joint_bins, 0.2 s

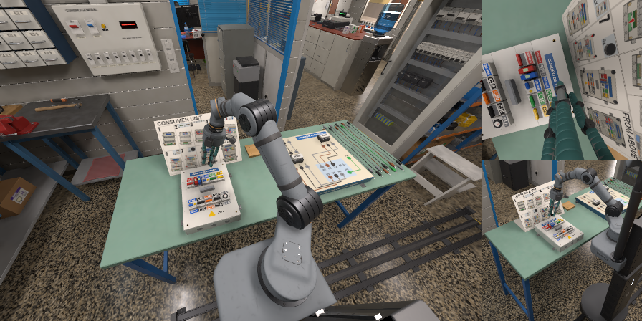R joints 36 -54 42 75 0 70 -127, 606 130 115, -1 30 -95, 90 43 12, 30. Torso joints 763. Base. Camera 16 144 737, 65 -21 -73, -30 -95 0

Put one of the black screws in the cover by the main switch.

97 150 148 92 123 161 85 34 128 128 128 128
